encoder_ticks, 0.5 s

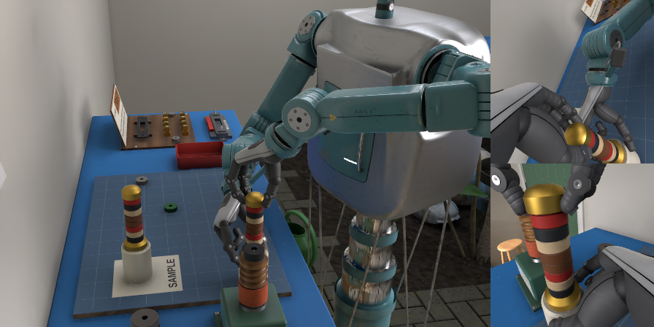R joints 37 3 -52 89 33 -50 53, 451 157 78, -21 68 -70, 96 29 0, 34, tips 15 13 124, 16 79 125, 7 45 63. L joints 117 55 -117 116 99 -40 -4, 448 164 208, 0 0 -100, -51 86 0, 28, tips 16 -26 124, 24 -68 125, 5 -68 125. Torso joints 356. Base. Camera 868 946 696, -41 -81 -42, -89 45 1
2466,2082,1451,3056,2421,1483,2649,34,15,13,124,16,79,125,7,45,63,3379,2676,714,3368,3180,1594,2006,28,16,-26,124,24,-68,125,5,-68,125,356,0,0,2048

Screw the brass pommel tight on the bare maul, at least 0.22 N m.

2466,2082,1450,3056,2419,1482,2647,19,14,46,116,19,47,117,7,45,62,3221,2554,895,3077,3538,1235,1203,13,18,-54,114,22,-53,120,5,-54,119,353,0,0,2048
